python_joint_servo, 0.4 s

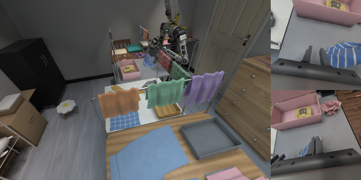R joints 5 9 -49 138 -22 -103 38, 351 -63 974, 68 2 -73, 3 -100 0, 2. L joints -13 29 -38 140 -12 -84 44, 316 140 896, 62 -3 -79, -5 -100 0, 26. Torso joints 485. Base. Camera 802 1453 1583, -12 -76 -64, -98 21 -6
right.servo_j([0.081, 0.158, -0.853, 2.406, -0.387, -1.799, 0.667])
right.gripper.move(0.002)
left.servo_j([-0.219, 0.510, -0.666, 2.447, -0.216, -1.461, 0.766])
left.gripper.move(0.026)
torso.move(0.485)
base.move(0.000, 0.000, 0.000)

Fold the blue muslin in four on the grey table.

right.servo_j([0.212, 0.084, -0.856, 2.396, -0.372, -1.857, 0.608])
right.gripper.move(0.003)
left.servo_j([-0.234, 0.568, -0.634, 2.455, -0.155, -1.409, 0.752])
